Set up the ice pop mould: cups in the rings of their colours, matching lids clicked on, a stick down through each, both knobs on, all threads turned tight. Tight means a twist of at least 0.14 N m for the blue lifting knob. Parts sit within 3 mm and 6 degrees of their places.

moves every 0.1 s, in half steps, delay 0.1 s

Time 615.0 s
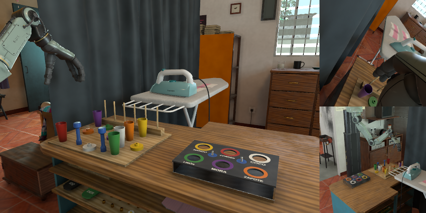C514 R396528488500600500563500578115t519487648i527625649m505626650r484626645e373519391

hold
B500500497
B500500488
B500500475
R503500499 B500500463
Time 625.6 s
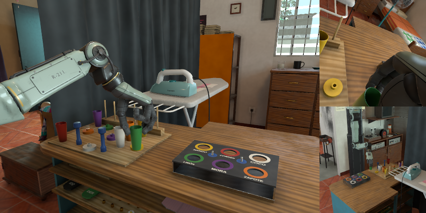C514 R483561418500600500592500539034t520528649i530580650m508581650r487550570e406525336

R606482452500496500500r500500501
R613480450499496497500
R613480450499494497500
R603482454
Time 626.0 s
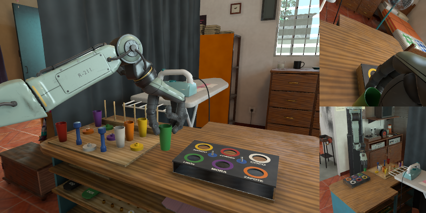C514 R507557408500600500590500543034t519528648i530580650m508581650r487550571e413525343

R586486461501496498500
R561492474
R537500484
R514512494
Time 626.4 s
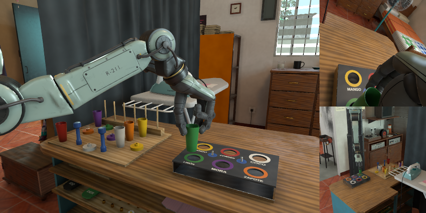C514 R524555400500600501589500546034t519528648i530580650m508581650r487550571e424524347

R501520498498500499500
hold
hold
hold
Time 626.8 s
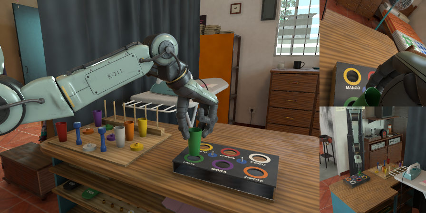C514 R525557400500600500589500546034t519528648i530580650m508581650r487550571e425523347

R499510502503500499500
R499520502504500499500
R500534500
R500542500
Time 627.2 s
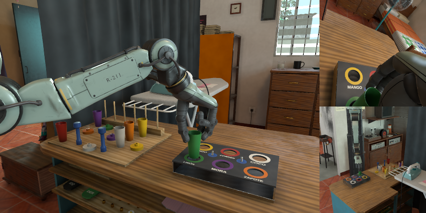C514 R525560400500600502589499546034t519528648i530580650m508581650r487550571e424524347

R500540500
R500530500
R500522500
R500514500
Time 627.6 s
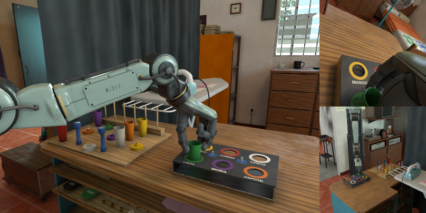C514 R525568400500600502589499546034t519528648i530580650m508581650r487550571e423524346

R498506499
hold
R500500500
hold
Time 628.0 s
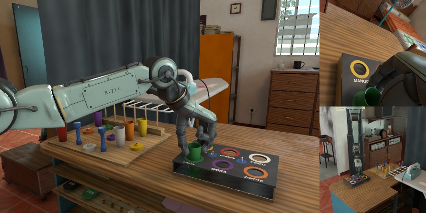C514 R524570400500600502589499546034t519528648i530580650m508581650r487550571e422524346

Rt500503500i500498500m500499500
Rt500501500i500499500
R500498500t500499500i500501500m500501500
hold
R500496500t500499500i500501500m500501500
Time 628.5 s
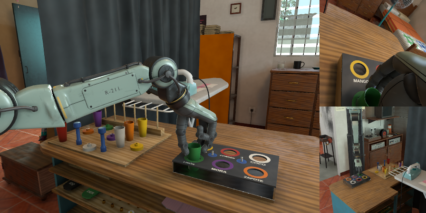C514 R524569400500600502589499546036t519526649i531581651m508581650r487550571e422524346

R500484500i500501500m500501500
R500470500500498500500t500497500i500503500m500503500
R500450500500488500500t500494500i500508500m500508500r500499503
R497432503500478500500t500491500i500512500m500511500r500499505
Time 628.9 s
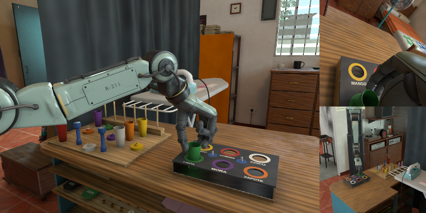C514 R524565400500600502588499547040t519524649i531584651m508584650r487550571e423524346

R483436520500472500500t501491500i500511499m500510500r500499506
R467452538500466500500t501495500r500499505
R447472559499462502500t500499500m500503500r500500504
R432488575499462502500t500501500r500500502
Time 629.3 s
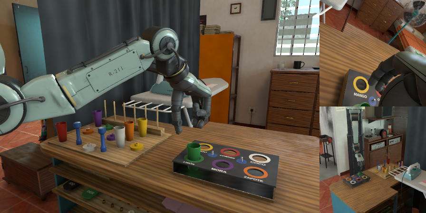C514 R519552406501600502575498566061t520515649i531596650m508595650r487548578e425523347

R420494585500460500500r500500501
R414496590500456500500
R416494591499454502500
R416494591501456503500
